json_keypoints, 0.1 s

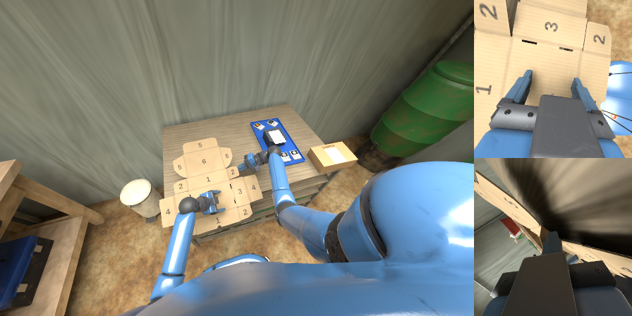R 574 -169 873, 18 82 -55, -41 -45 -79, 0. L 443 -35 825, 28 -56 -78, -94 0 -34, 80. Base. Head -17 52. Camera 101 -23 1606, 59 -18 -79, -29 -96 0
{"right": {"points": [552.2, -266.5, 938.8, 577.6, -164.1, 880.8, 569.4, -173.0, 864.9]}, "left": {"points": [409.1, 32.8, 918.0, 395.5, -34.8, 807.8, 489.8, -34.8, 841.7]}, "base": [0.0, 0.0, 0.000], "head": [-0.298, 0.907]}

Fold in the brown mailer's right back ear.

{"right": {"points": [551.5, -254.0, 950.2, 576.6, -151.2, 892.6, 568.2, -160.2, 876.4]}, "left": {"points": [415.1, 33.0, 915.6, 396.6, -34.2, 805.8, 492.4, -34.3, 835.5]}}
